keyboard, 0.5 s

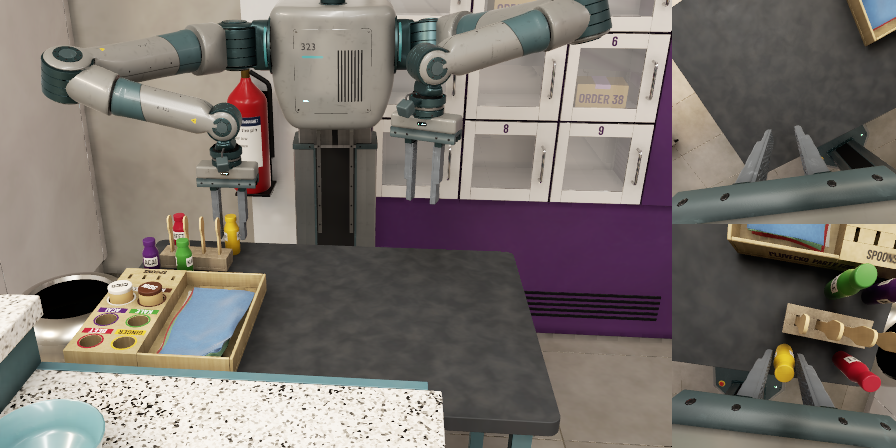R -240 681 1457, 0 100 0, -100 0 9, 41. L 168 532 1311, -1 100 -1, -90 0 44, 38. Base. Camera 731, 0 41 91, 100 1 0

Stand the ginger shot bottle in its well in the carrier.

R> a1 f1 x9
